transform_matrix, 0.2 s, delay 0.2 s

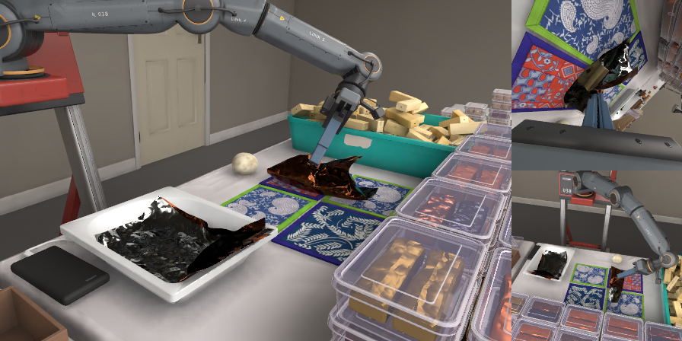R 670 325 69, -6 -73 -68, 47 -62 63, 2. Camera 1018 -476 352, -50 79 -34, 84 55 4
matrix: 0.882 0.467 -0.057 0.670 0.280 -0.619 -0.734 0.325 -0.378 0.631 -0.677 0.069; gripper: 0.002

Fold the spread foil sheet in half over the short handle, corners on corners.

matrix: 0.882 0.468 -0.057 0.669 0.280 -0.619 -0.734 0.325 -0.379 0.631 -0.677 0.069; gripper: 0.014
